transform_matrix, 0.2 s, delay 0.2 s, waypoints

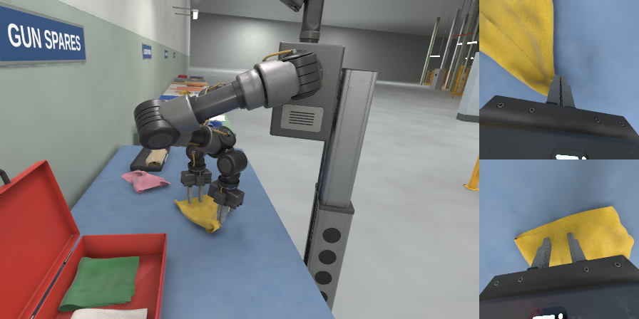R 407 27 814, 2 1 -100, -77 -64 -2, 32. L 262 192 845, 13 -6 -99, -92 37 -14, 2. Base. Camera 78 1049 1351, 15 -94 -32, -98 -18 7
right matrix: 0.638 -0.770 0.019 0.407 -0.770 -0.638 0.011 0.027 0.004 -0.021 -1.000 0.814; gripper: 0.032
left matrix: -0.371 -0.920 0.130 0.262 -0.929 0.367 -0.055 0.192 0.003 -0.142 -0.990 0.845; gripper: 0.002
base: 0.000 0.000 0.000

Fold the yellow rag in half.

right matrix: 0.638 -0.770 0.014 0.416 -0.770 -0.638 0.004 0.035 0.005 -0.014 -1.000 0.811; gripper: 0.053
left matrix: -0.372 -0.918 0.137 0.263 -0.928 0.366 -0.062 0.192 0.007 -0.151 -0.989 0.845; gripper: 0.000
